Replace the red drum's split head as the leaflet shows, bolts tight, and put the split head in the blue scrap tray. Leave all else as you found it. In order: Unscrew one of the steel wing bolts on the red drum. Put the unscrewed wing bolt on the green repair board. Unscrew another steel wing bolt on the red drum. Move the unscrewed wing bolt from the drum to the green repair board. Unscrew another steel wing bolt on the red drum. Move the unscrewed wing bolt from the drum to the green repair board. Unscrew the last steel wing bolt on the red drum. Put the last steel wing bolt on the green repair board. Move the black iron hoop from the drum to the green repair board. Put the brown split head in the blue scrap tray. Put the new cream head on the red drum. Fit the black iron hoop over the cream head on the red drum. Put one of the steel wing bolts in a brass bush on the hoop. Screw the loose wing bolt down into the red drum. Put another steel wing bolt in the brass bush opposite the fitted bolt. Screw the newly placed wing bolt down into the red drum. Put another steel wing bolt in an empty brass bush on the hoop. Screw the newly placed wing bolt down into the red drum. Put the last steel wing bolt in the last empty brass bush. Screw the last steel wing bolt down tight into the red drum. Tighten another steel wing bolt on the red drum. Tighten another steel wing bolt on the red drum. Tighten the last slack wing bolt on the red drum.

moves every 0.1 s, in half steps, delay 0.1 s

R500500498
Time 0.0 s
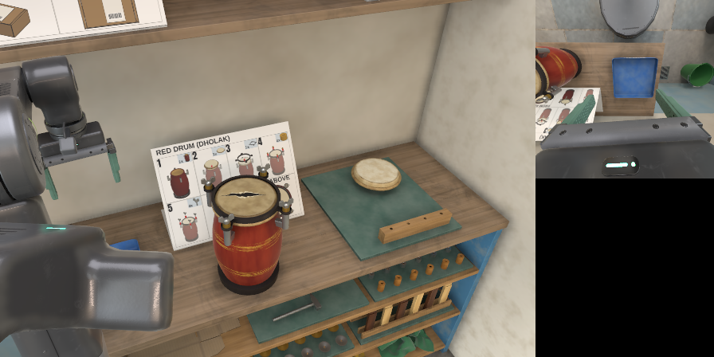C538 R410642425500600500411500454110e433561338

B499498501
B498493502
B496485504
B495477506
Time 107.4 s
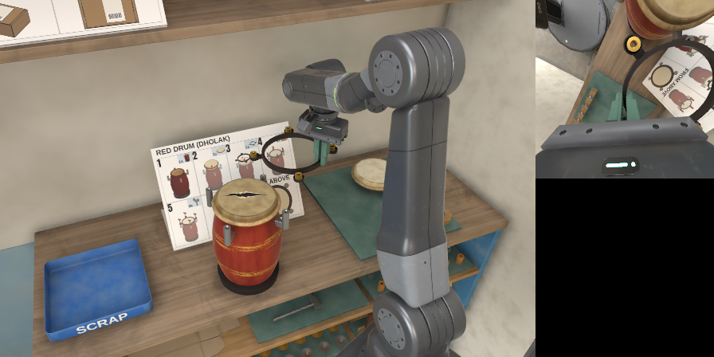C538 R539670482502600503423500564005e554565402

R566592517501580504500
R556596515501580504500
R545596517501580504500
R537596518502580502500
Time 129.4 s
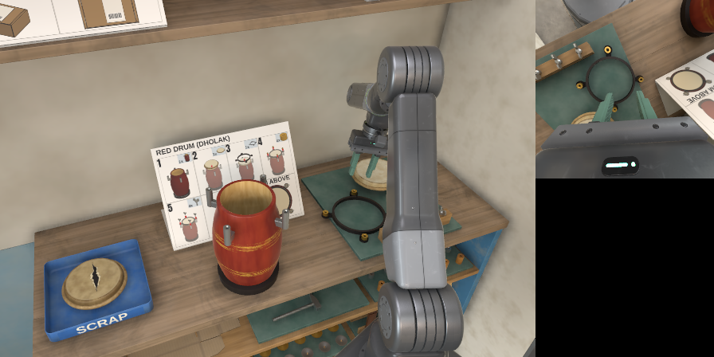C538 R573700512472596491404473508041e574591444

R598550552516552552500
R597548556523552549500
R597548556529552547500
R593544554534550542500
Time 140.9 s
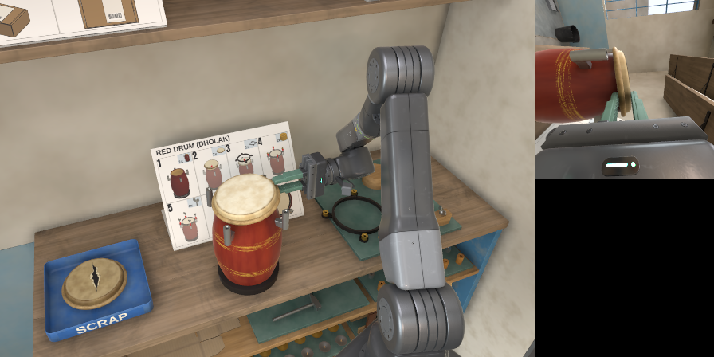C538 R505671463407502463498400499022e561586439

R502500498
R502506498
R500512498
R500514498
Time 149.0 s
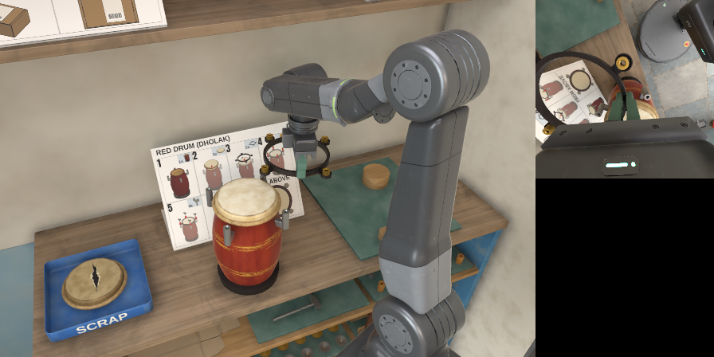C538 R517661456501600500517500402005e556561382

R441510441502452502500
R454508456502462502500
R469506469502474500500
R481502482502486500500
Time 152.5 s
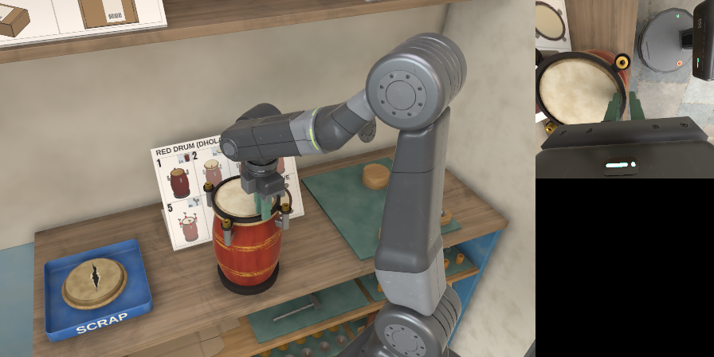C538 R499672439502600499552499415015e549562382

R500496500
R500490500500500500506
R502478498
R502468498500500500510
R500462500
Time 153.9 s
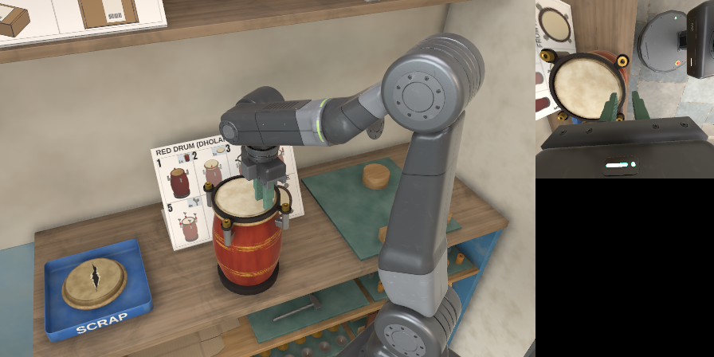C538 R502663440502600499552499414025e555560379

R600508543502532500500
R609528548500552500500
R604546550500568500500
R600558549500576498500
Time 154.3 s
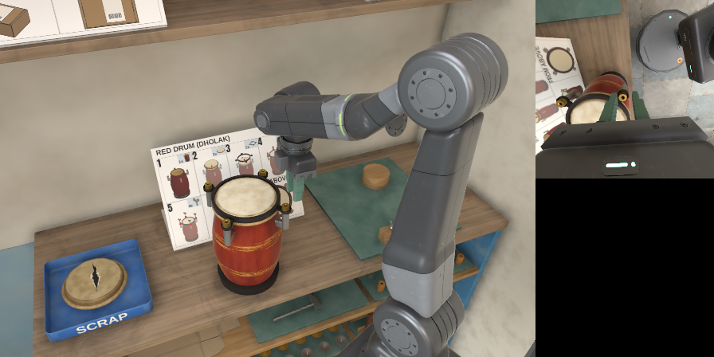C538 R522667450501600499524499403025e559560381

R600562549502578498500
R598566548502578498500
R597568546502576498500
R596568548502570498500
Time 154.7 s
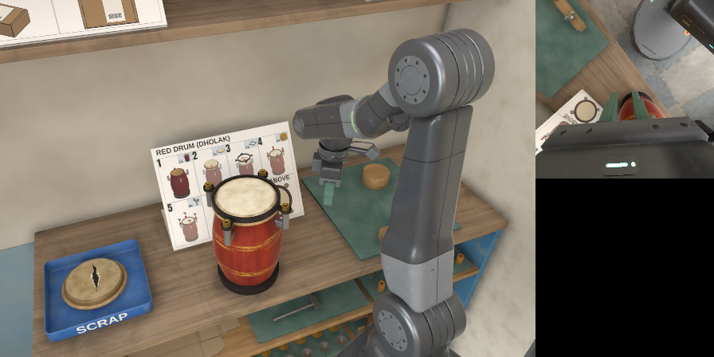C538 R544680460500600499467499406025e558563393

R596568548500564498500
R596570548500560498500
R594570548502558498500
R594570548502554498500
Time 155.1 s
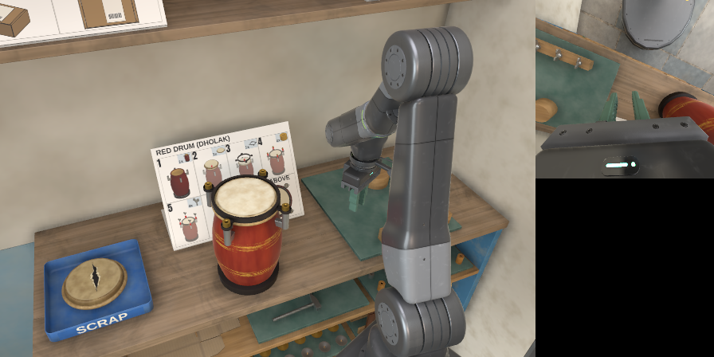C538 R565695471500600499427499431025e561569412

R595570546502550498500
R589566543502546498500
R580560539502542498500
R561552531500534498500
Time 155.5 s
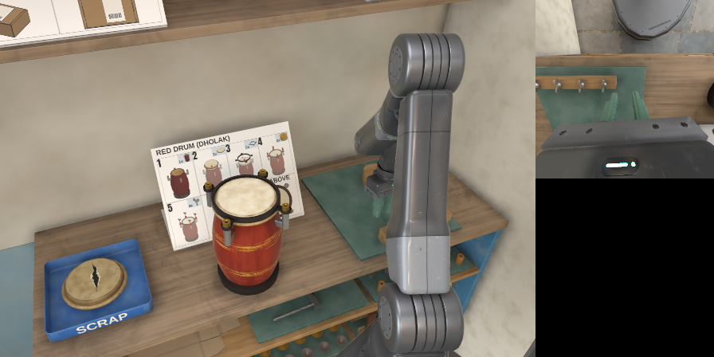C538 R584710481500600499407500462025e569578430

R545544521500524500500
R522532511502512500500
R508522502502504498500
R500510498
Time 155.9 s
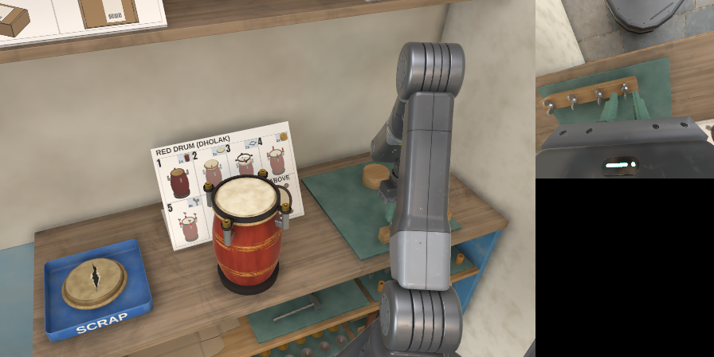C538 R592719486500600500403500476025e573584437

R498504498
hold
hold
hold
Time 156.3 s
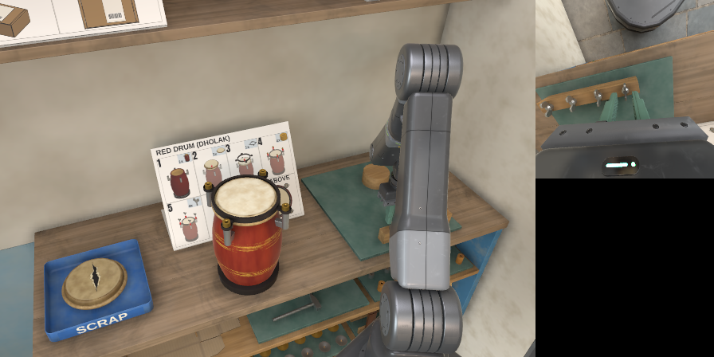C538 R592720485501600500403501476025e573584437

hold
hold
R498496498
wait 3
R500516500
R500530500500498500500
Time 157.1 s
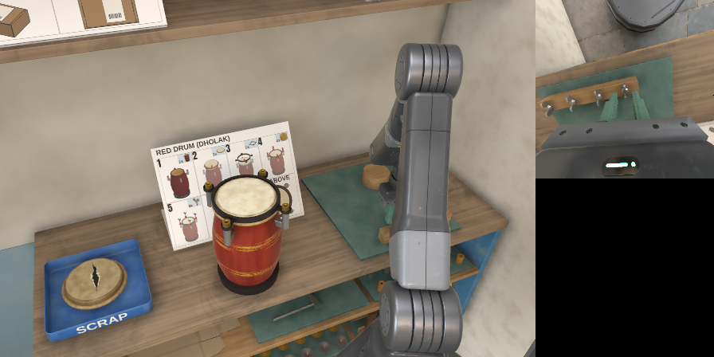C538 R592720485501600500403501476025e573585438

R500532500
R498526498
R498514498
hold
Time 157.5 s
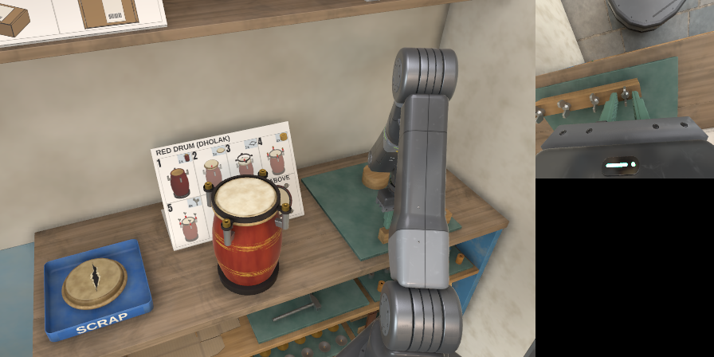C538 R592727486501600500403501476025e573588442

hold
R500498498500500500474
hold
hold
hold
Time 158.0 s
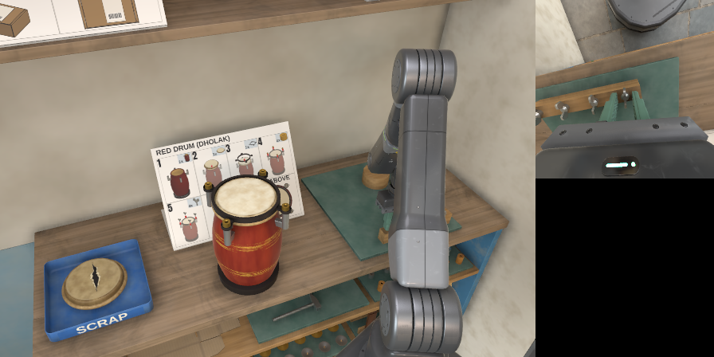C538 R592727486501600500403500476014e573588442

hold
hold
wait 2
R500486498
R500470498
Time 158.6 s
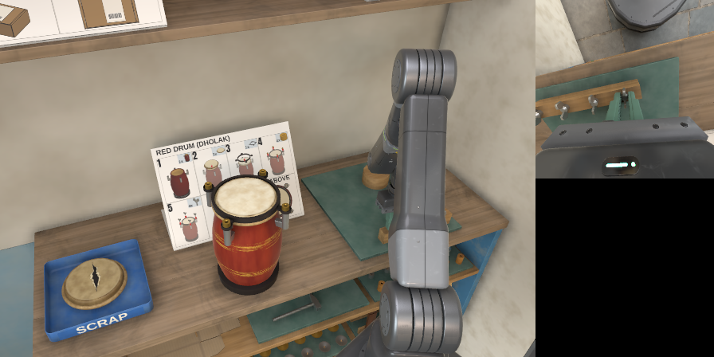C538 R592726486501600500403501476012e573588441

R498462498
R498458498
R496456497
R488450498500502500500
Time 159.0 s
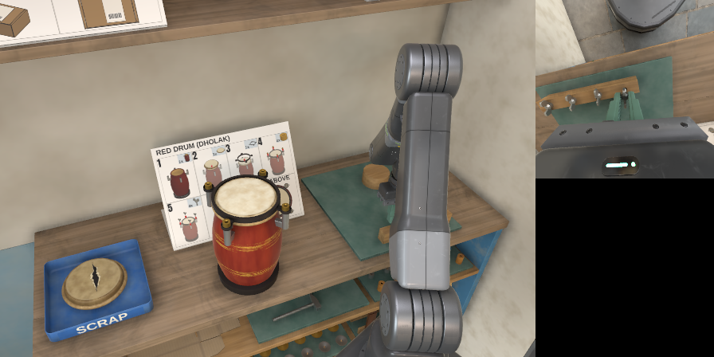C538 R592717486501600500403501476012e572583436

R458434498500508500500
R429418498500514500500
R415410497500518500500
R413410497500518502500
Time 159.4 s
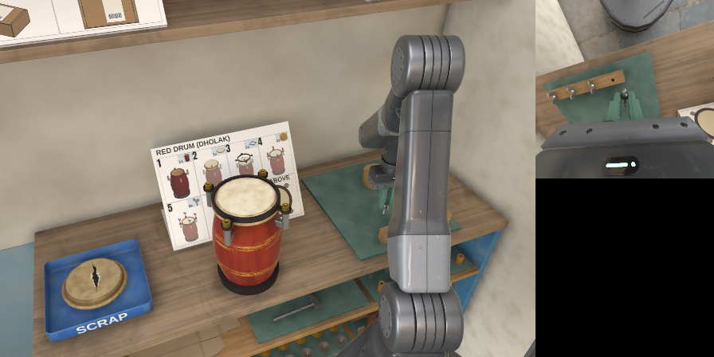C538 R579701485501600500401501485012e565574423

R413410499500518502500
R411410498500518500500
R409412498500518500500
R409412496500518502500
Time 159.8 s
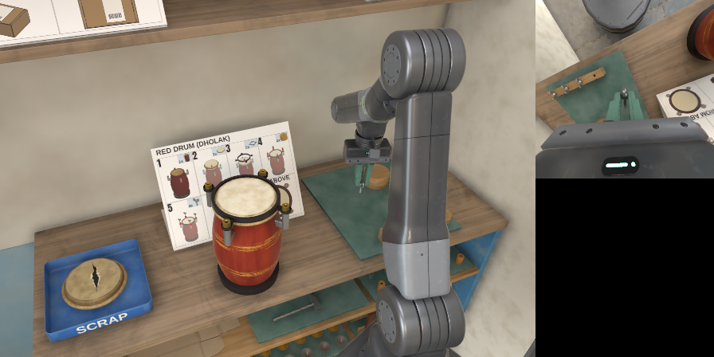C538 R559681485501600500400501498012e559568410

R407416497500520502500
R403420497500520502500
R399426496500520500500
R394434497500520500500
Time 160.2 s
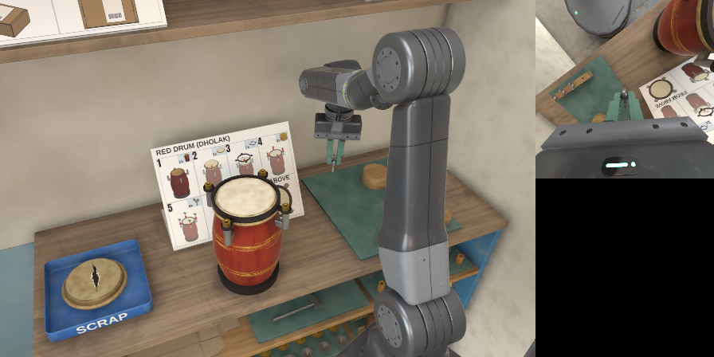C538 R538664484501600500401501513012e554566402

R389452496500522502500
R385470495500522502500
R387488492500520502500
R396502489500518502500
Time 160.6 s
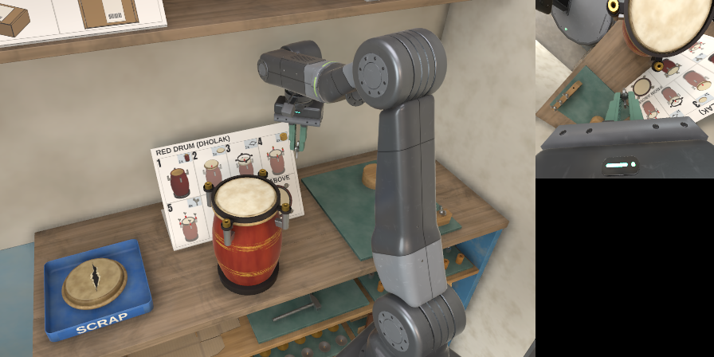C538 R514657483501600500404501529012e546567402

R417514485500514502500
R440520484500510500500
R462516486500506500500
R477510491500504502500
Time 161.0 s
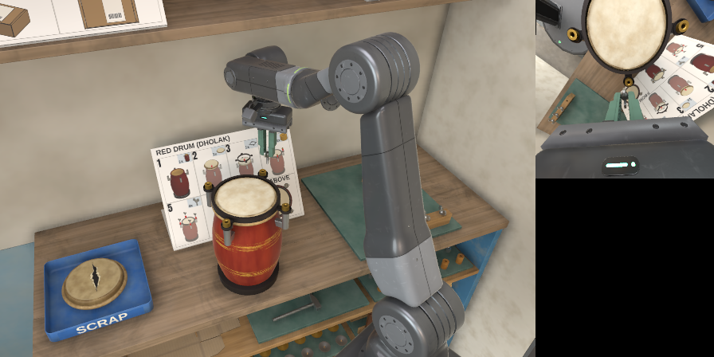C538 R499660480501600500407501537012e540569404

hold
hold
R502500498
hold
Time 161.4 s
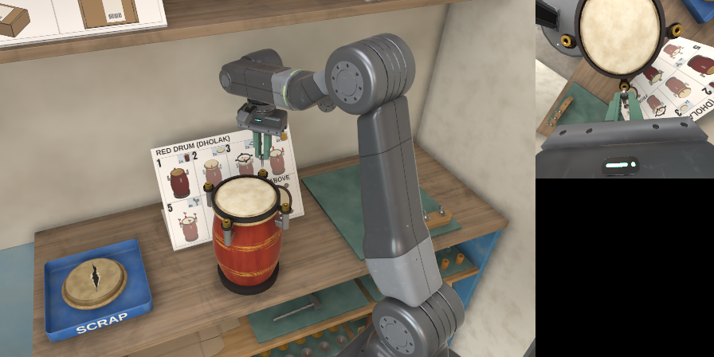C538 R498661480500600499407500538012e539569404

hold
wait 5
R503502496
R503508496
R503512496
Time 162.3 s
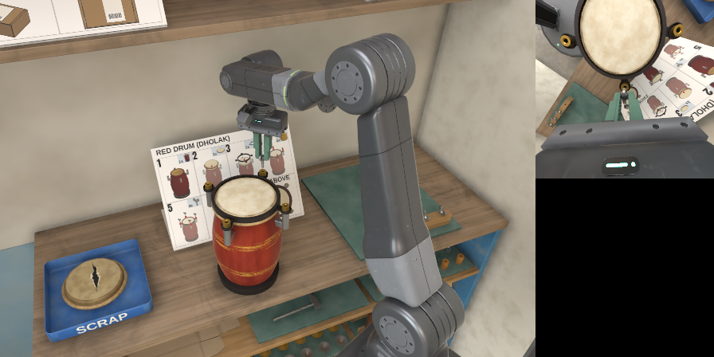C538 R498662480500600499407500538012e539569404

R502512498
R500512498
R501512496
R501508496
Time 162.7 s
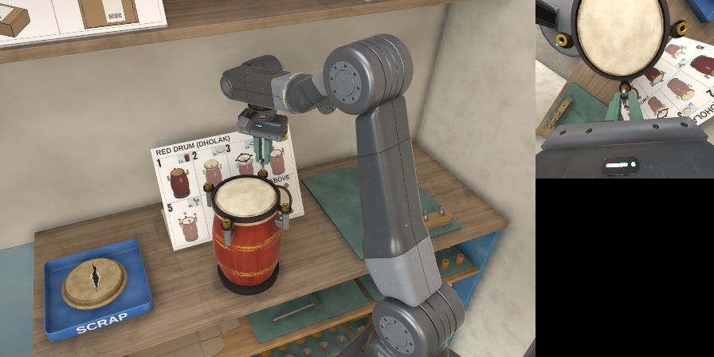C538 R498665480500600499407500538012e539570405

hold
hold
hold
R502504498
R502512500
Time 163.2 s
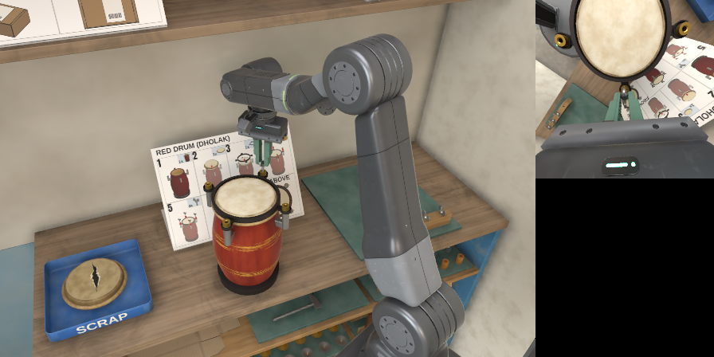C538 R498666480500600499407500538012e538570405

R502518500
R502518498
R503512496
hold
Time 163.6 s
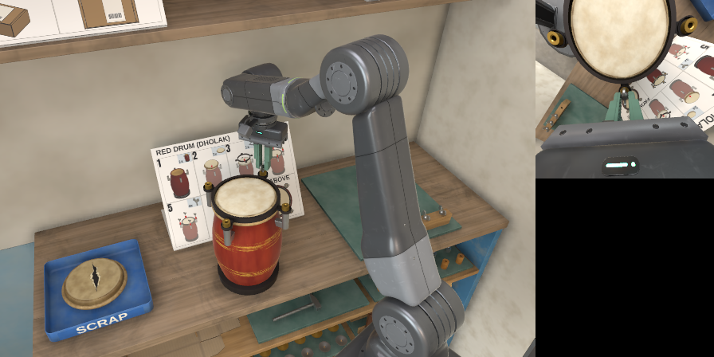C538 R498670480500600499407500538012e538571406

hold
R502498498500500500530
hold
hold
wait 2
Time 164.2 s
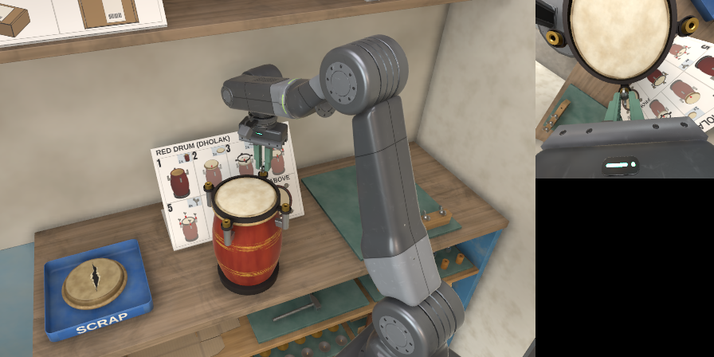C538 R499670480500600499407500538036e538571406

hold
hold
R500500498
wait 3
R481498482
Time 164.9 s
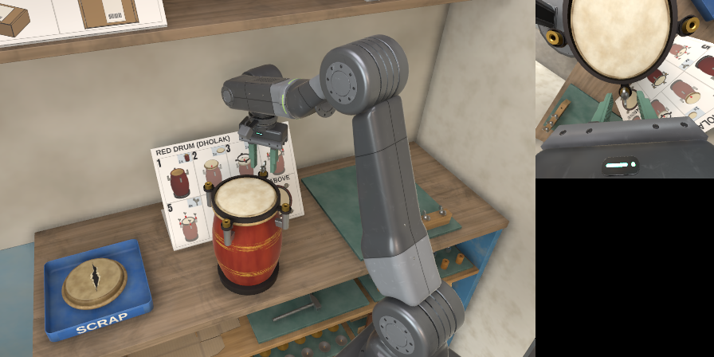C538 R499670480500600499407500538042e538571406

R463498470
R462498476502498500500
R471498492500494500500
R467498512500494500500
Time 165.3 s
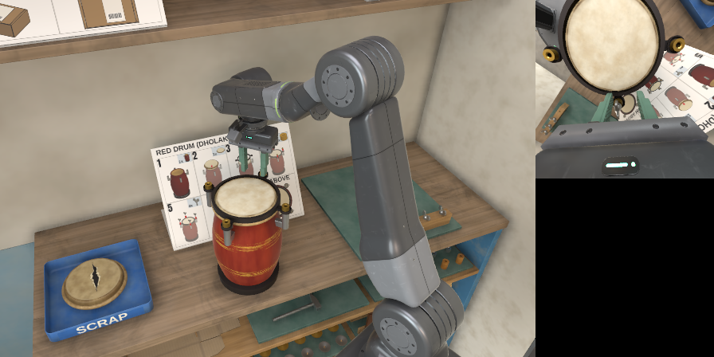C538 R491670476500600500407501536042e535571405

R464498527500494500500
R482500531500494500500
R506500530500494500500
R522498535502494502500
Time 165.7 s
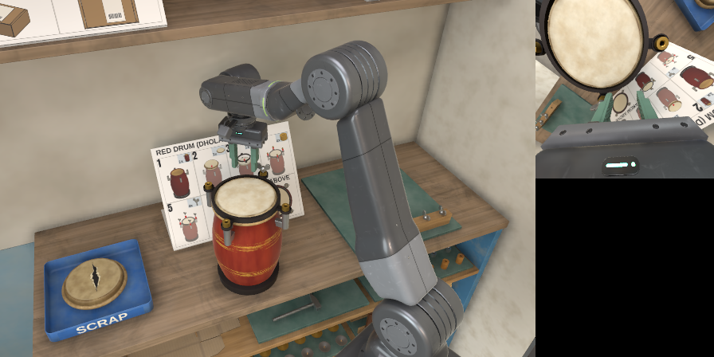C538 R487670482501600499405501532042e531574409

R525498538502492502500
R525498528500492500500
R529500506500494500500
R538498485500494500500
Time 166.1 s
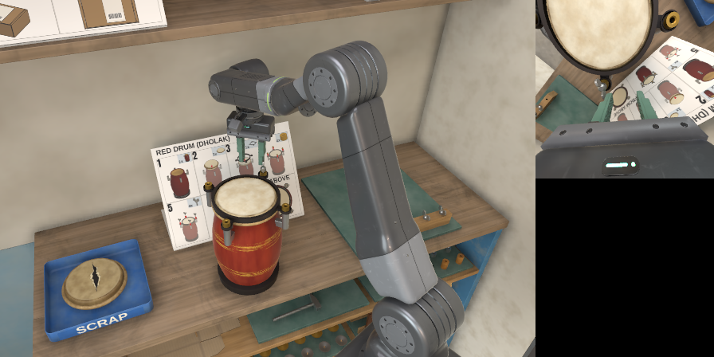C538 R492670487500600499404500527042e533575412

R543498470500494500500
R523498466500494498500
R497498463500494498500
R484500458500494500500
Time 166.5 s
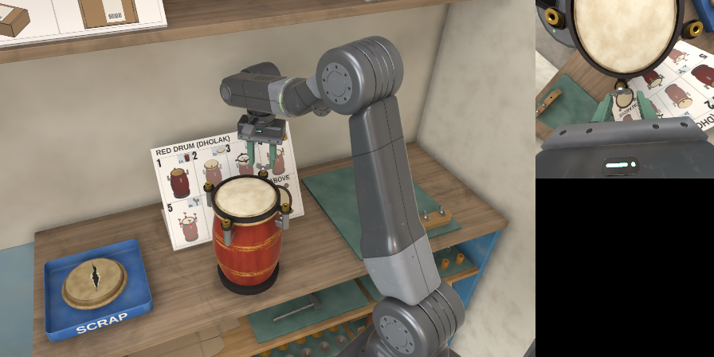C538 R497670481501600500403501523042e536572407

R481500453500494500500
R479498463500494500500
R475498485500494500500
R464500505500494500500
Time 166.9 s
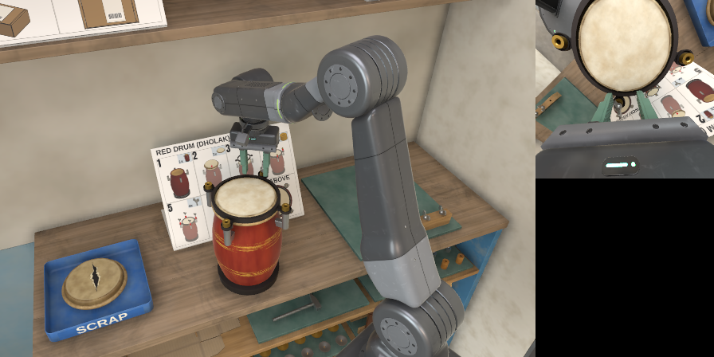C538 R492670474501600500402501518042e536570403

R459500520500494500500
R474500527500494502500
R500500531500494502500
R515498538500494500500
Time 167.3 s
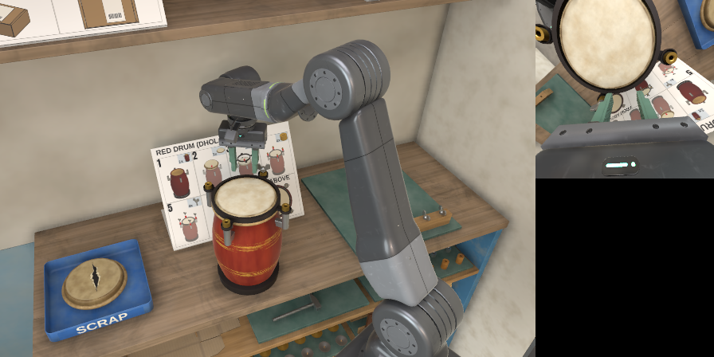C538 R487670480500600500401500513042e532574408

R518498542500492500500
R520498533
R526498511502494500500
R538498491502492500500
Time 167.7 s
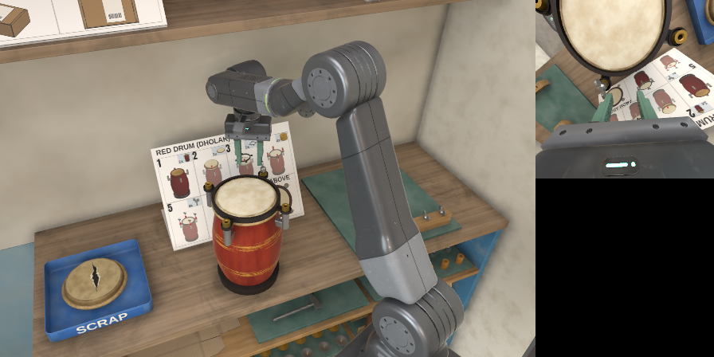C538 R491670486500600500400500509042e532575411

R545498479500492500500
R531498469500494500500
R507500465500494500500
R493500456500494498500
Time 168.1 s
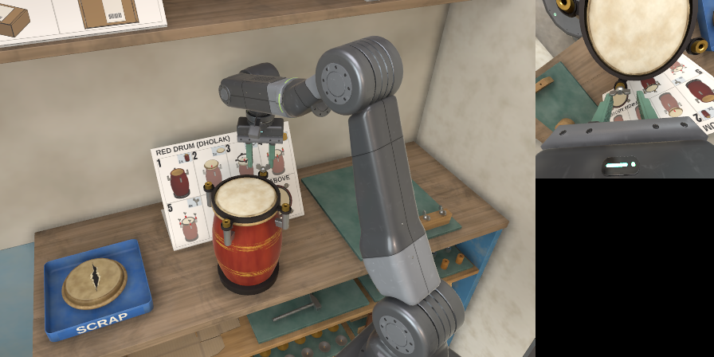C538 R497670481500600500400500503042e537571407

R490500449498494498500
R486498458498494500500
R478498479500494500500
R464498499500494500500
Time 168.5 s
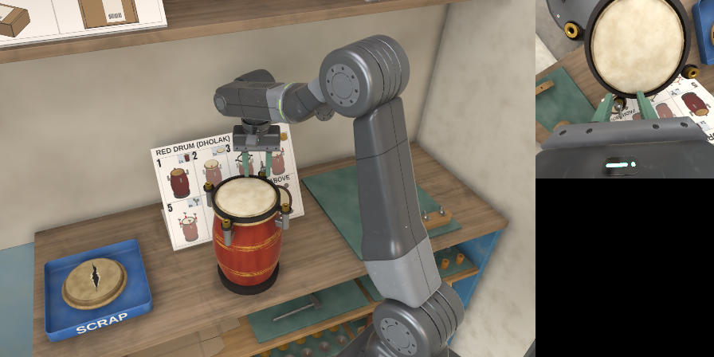C538 R493670473501600500400501499042e536570403

R455500511500494500500
R469500522500494500500
R494498529500494502500
R506498540500494502500
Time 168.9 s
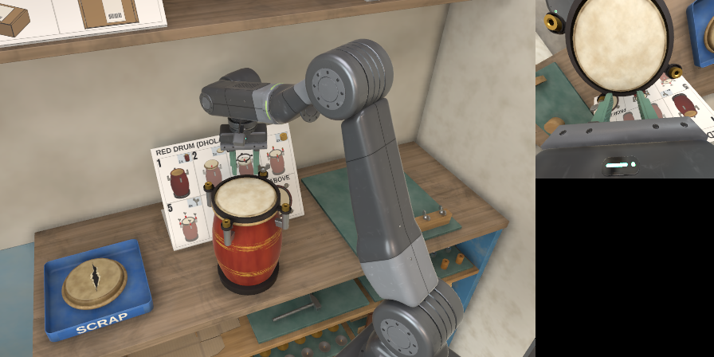C538 R487670477501600500400500494042e532573406

R509498545500494500500
R514498533502494500500
R524500515502494500500
R539498498502494500500
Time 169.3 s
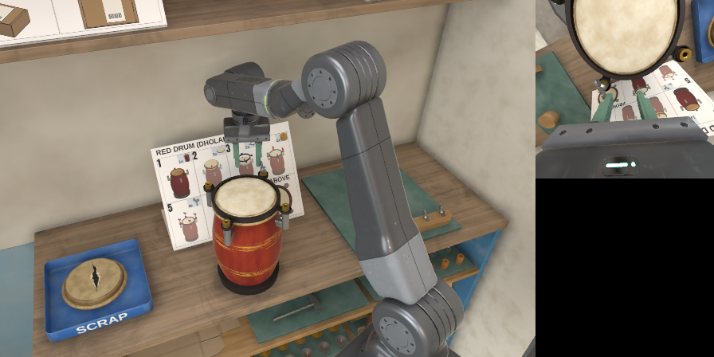C538 R490670484500600500401500490042e532575410

R549498490500494500500
R535498477500494500500
R513498466500494498500
R501498453500492498500
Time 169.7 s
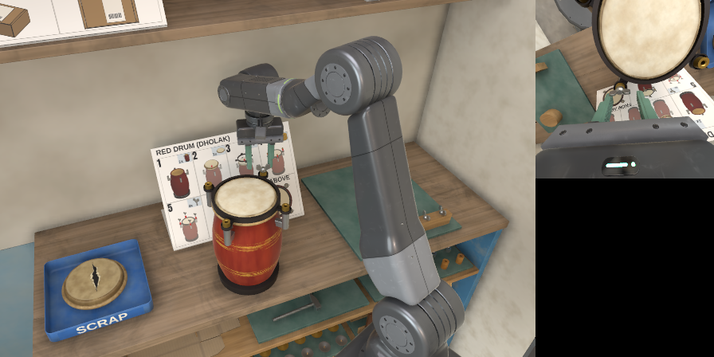C538 R496670481500600500401500485042e536571407

R500498447
R494498458498494500500
R480500478498494500500
R463502492500494500500
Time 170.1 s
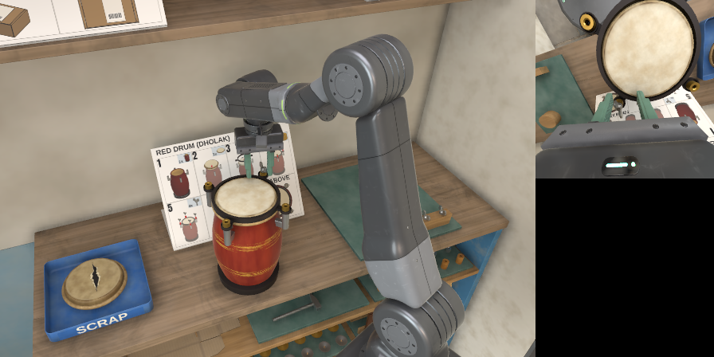C538 R495670473501600500402501480042e537569402

R453500501500494500500
R466500516500494500500
R488500528500494500500
R498498540500494502500
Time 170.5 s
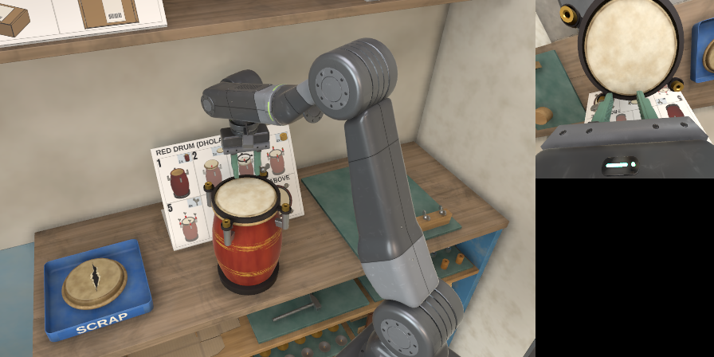C538 R488670475501600500403501476042e533572405

R501498545500494502500
R507500536500492500500
R521500518500492500500
R538498506502494500500
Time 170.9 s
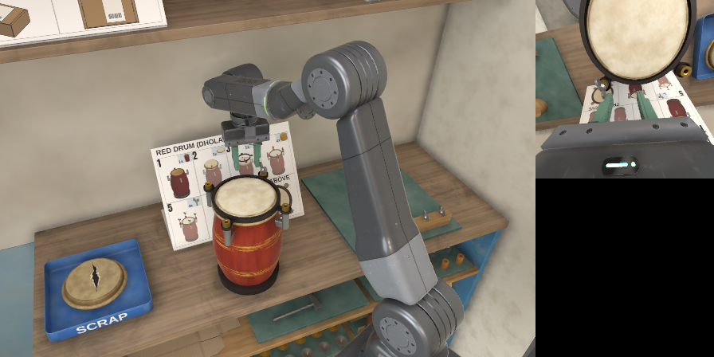C538 R489670483501600499404500471042e532574410

R550498496502494500500
R538498481500494500500
R518498469500494500500
R509498455500494500500
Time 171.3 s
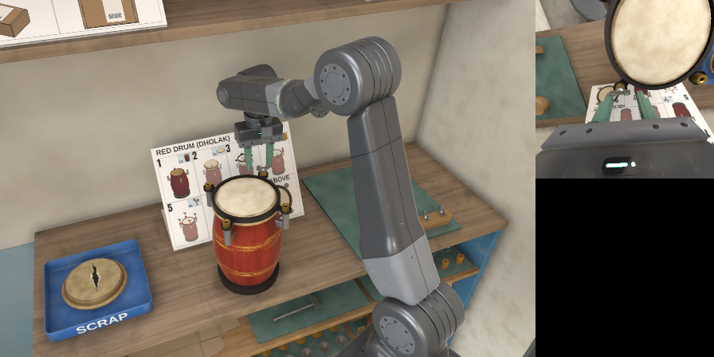C538 R496670480500600500406500467042e536571407

R510498449500494500500
R502498462
R491500484
R498500520
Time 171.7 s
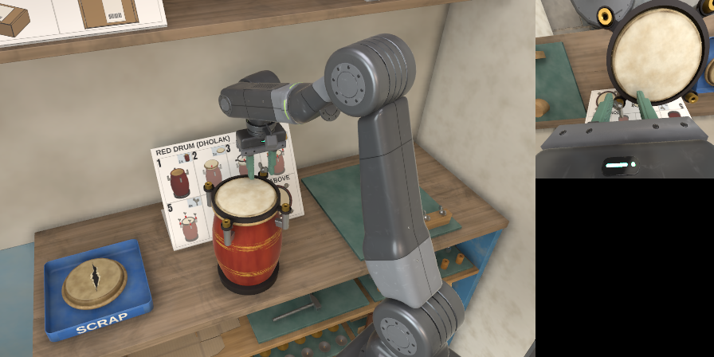C538 R497670473500600500407500464042e538569402

R513500546
R517500536
R508498512500500500500
hold
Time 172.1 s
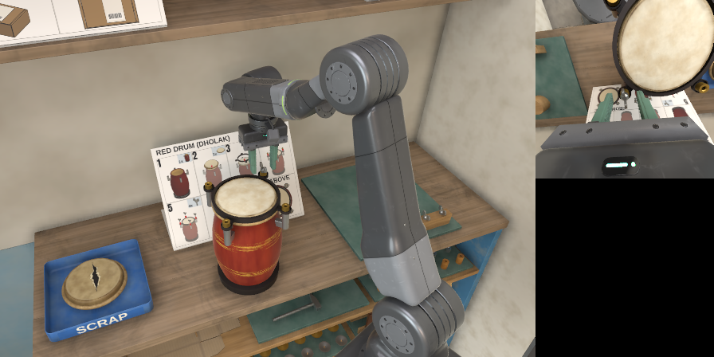C538 R498670480500600500407500464042e538571406

hold
hold
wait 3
R502484498500500500497
R502470498500500500488
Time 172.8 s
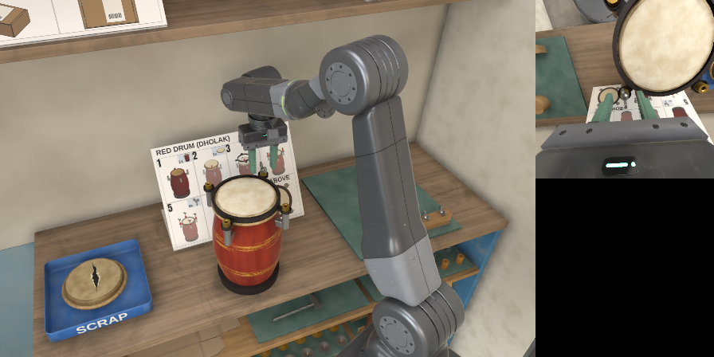C538 R498669479500600500407500464042e538571406

R502466498
R505470497500500500486
R519472496
R542474494
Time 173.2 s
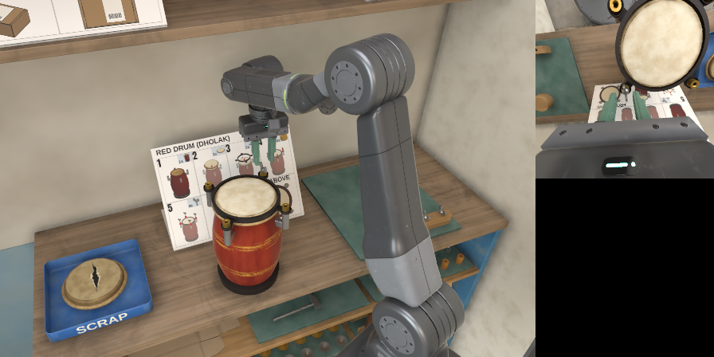C538 R500663479500600500407500464028e540569403

R580486498500502500500
R610502502500504500500
R619528506500506500500
R616550509500506500497
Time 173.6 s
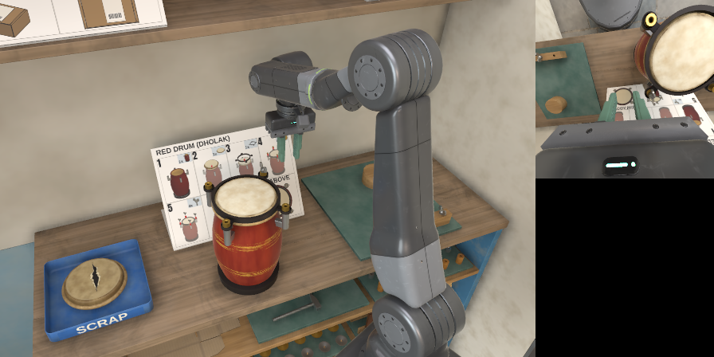C538 R521664480500600500406500467028e549566401

R616562511500504498500
R614566513500506498500
R612568512500506498500
R612568512500506498500
